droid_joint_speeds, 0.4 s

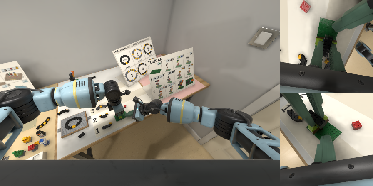R joints 75 21 -90 83 -88 27 -39, 472 82 19, 9 80 -60, 99 -12 0, 0. L joints 92 31 -95 97 74 -79 7, 466 131 49, 0 1 -100, -88 -48 0, 14. Torso joints 470. Base. Head 0 48. Camera 149 0 588, 67 0 -74, 0 -100 0

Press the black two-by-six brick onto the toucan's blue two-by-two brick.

[0.00, 0.00, 0.00, 0.00, -0.01, 0.00, 0.01, 1.00, 0.00, 0.01, 0.00, 0.00, 0.00, 0.00, -0.01, 1.00, 0.000, 0.000, 0.000, 0.000, 0.00, 0.00]
